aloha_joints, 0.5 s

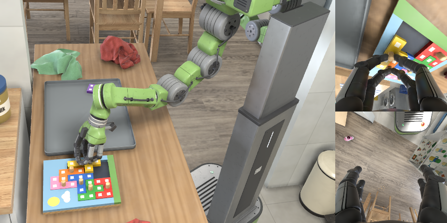R joints 14 -28 94 53 106 163 2, 443 -288 116, 0 0 -100, 0 100 0, 126, tips 18 -74 147, 18 74 147, -18 74 147, -18 -74 147. L joints 90 13 40 62 141 117 52, 83 766 58, 0 33 -94, -100 0 0, 8, tips 18 11 146, 18 -12 146, -18 -4 146, -18 6 146. Torso joints 757. Base. Camera -717 1244 1051, 53 -57 -63, -65 -75 12
[1.563, 0.220, 0.692, 1.081, 2.454, 2.035, 0.900, 0.06, 0.018, 0.011, 0.146, 0.018, -0.012, 0.146, -0.018, -0.004, 0.146, -0.018, 0.006, 0.146, 0.248, -0.497, 1.635, 0.920, 1.856, 2.851, 0.037, 1.00, 0.018, -0.074, 0.147, 0.018, 0.074, 0.147, -0.018, 0.074, 0.147, -0.018, -0.074, 0.147, 0.757, 0.000, 0.000, 0.000]

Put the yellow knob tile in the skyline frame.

[1.560, 0.224, 0.671, 1.078, 2.470, 2.005, 0.920, 0.00, 0.018, -0.006, 0.138, 0.018, 0.012, 0.133, -0.018, 0.021, 0.131, -0.018, -0.018, 0.132, 0.249, -0.497, 1.634, 0.920, 1.856, 2.851, 0.036, 1.00, 0.018, -0.074, 0.147, 0.018, 0.074, 0.147, -0.018, 0.074, 0.147, -0.018, -0.074, 0.147, 0.757, 0.000, 0.000, 0.000]
